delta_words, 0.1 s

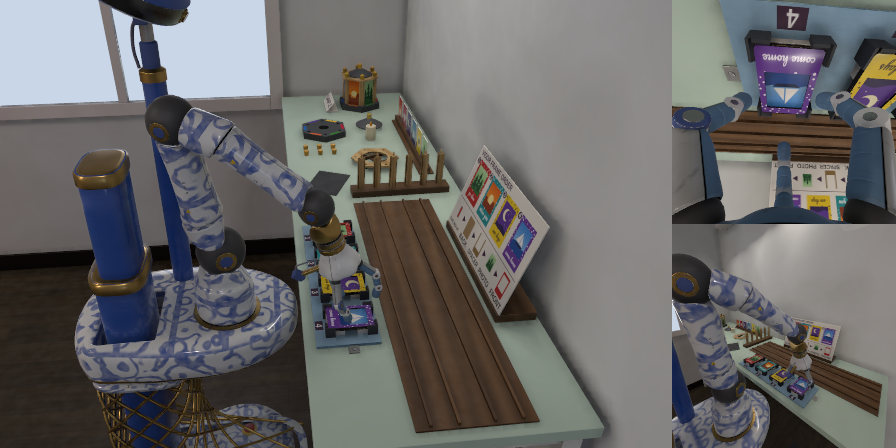R 39 818 1024, 31 95 4, 32 -14 94, 79, tips 0 -48 146, 42 24 147, -40 23 147. Base. Camera 895, 0 52 85, 100 0 0

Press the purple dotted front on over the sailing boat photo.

R left 11 up 47 near 34 tipaway 0 open 7t500495500i505503500m494504500 B500500500
